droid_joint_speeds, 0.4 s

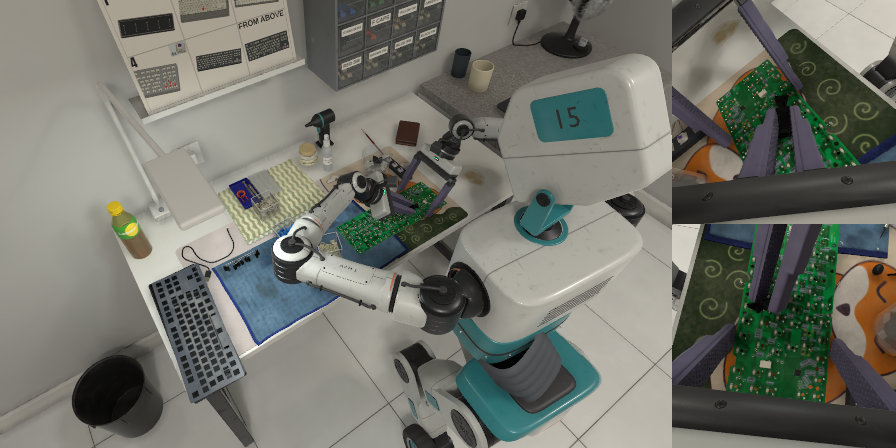R joints 85 35 -88 93 -73 66 -44, 471 -26 16, -7 51 -86, 99 14 0, 119. L joints 89 45 -99 102 126 -47 -76, 441 20 35, -7 -73 -68, -92 32 -25, 16. Torso joints 196. Base. Camera -220 591 1021, 56 -28 -78, -46 -89 -1

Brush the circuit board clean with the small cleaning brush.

[0.00, 0.00, 0.00, 0.00, 0.00, 0.00, 0.00, 0.12, -0.02, 0.01, 0.00, 0.01, -0.02, 0.02, -0.01, 0.94, 0.000, 0.000, 0.000, 0.000]
